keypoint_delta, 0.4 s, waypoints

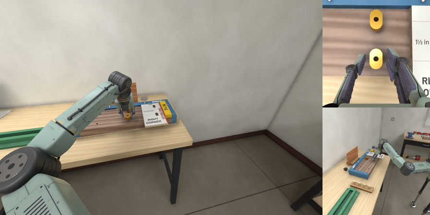R -189 398 589, -10 91 41, 97 0 23, 46. Base. Camera 492, 0 52 86, 100 0 0

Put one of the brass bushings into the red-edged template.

R500500500545500510456500489
